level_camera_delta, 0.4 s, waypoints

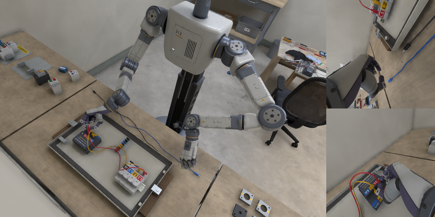R -251 848 535, -19 63 -75, -98 -5 20, 0, tips 17 36 107, 19 55 109, 7 45 63, -10 43 56, -22 42 51. L 261 881 396, 46 82 -33, 58 0 81, 6, tips 17 -32 107, 18 -62 108, 7 -44 74, -10 -40 66, -21 -39 59. Base. Camera 942, 11 76 64, 99 -14 0

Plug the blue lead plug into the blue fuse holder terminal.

R500505498500500500500t505523484i505477480m500499501r500499500l500500500 L545516479496500494499t500500500i499500500m500500500r500500500l500500500 B500501500
